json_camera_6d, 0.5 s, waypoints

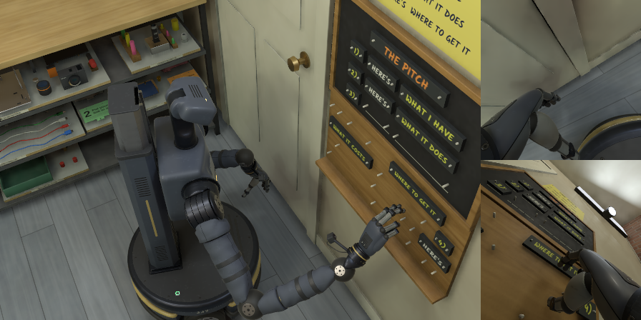R 459 169 1701, 89 -39 26, -8 -67 -74, 62, tips 15 9 125, 24 85 126, 6 85 125, -10 40 66, -22 39 60. L 64 134 2422, -24 78 58, -81 17 -56, 96, tips 15 12 123, 21 -106 124, 4 -106 125, -13 -107 122, -28 -104 102. Base. Camera 2207, -6 -68 -73
{"right": {"position": [0.459, 0.169, 1.701], "rotation": [-0.457, -0.631, 0.627, -0.078, -0.673, -0.735], "gripper": 0.062, "thumb": [0.015, 0.009, 0.125], "index": [0.024, 0.085, 0.126], "middle": [0.006, 0.085, 0.125], "ring": [-0.010, 0.040, 0.066], "little": [-0.022, 0.039, 0.060]}, "left": {"position": [0.064, 0.134, 2.422], "rotation": [0.540, 0.600, -0.590, -0.807, 0.172, -0.564], "gripper": 0.096, "thumb": [0.015, 0.012, 0.123], "index": [0.021, -0.106, 0.124], "middle": [0.004, -0.106, 0.125], "ring": [-0.013, -0.107, 0.122], "little": [-0.028, -0.104, 0.102]}, "base": [0.000, 0.000, 0.000]}

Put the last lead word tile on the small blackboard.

{"right": {"position": [0.525, 0.278, 1.686], "rotation": [-0.448, -0.643, 0.622, -0.070, -0.668, -0.741], "gripper": 0.063, "thumb": [0.015, 0.009, 0.125], "index": [0.024, 0.085, 0.126], "middle": [0.006, 0.085, 0.125], "ring": [-0.010, 0.040, 0.065], "little": [-0.022, 0.039, 0.060]}, "left": {"position": [0.064, 0.134, 2.422], "rotation": [0.540, 0.600, -0.590, -0.807, 0.172, -0.565], "gripper": 0.096, "thumb": [0.015, 0.012, 0.123], "index": [0.021, -0.106, 0.124], "middle": [0.004, -0.106, 0.125], "ring": [-0.013, -0.107, 0.122], "little": [-0.028, -0.104, 0.102]}, "base": [0.000, 0.000, 0.000]}
